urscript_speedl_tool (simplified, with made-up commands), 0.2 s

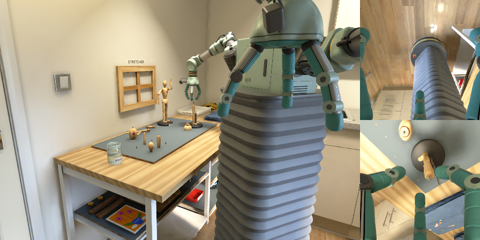R 88 245 1623, -1 100 1, 15 -1 99, 49, tips 0 -32 146, 28 17 146, -28 16 146. L 149 68 345, 1 100 0, -100 1 5, 142, tips 0 82 147, 71 -41 147, -71 -41 147. Base. Camera 475, 0 24 97, 100 0 0

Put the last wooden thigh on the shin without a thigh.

right: speedl(in_tool([0.050, -0.216, 0.045, 0.01, 0.00, 0.84]), a=5)
right: rq_move(166)
right: set_thumb([0.000, 0.000, 0.000])
right: set_index([0.000, 0.000, 0.000])
right: set_middle([0.000, 0.000, 0.000])
left: speedl(in_tool([0.002, 0.002, 0.001, 0.00, 0.00, 0.00]), a=5)
left: rq_move(0)
left: set_thumb([0.000, 0.000, 0.000])
left: set_index([0.000, 0.000, 0.000])
left: set_middle([0.000, 0.000, 0.000])
set_base([0.000, 0.000, 0.00])
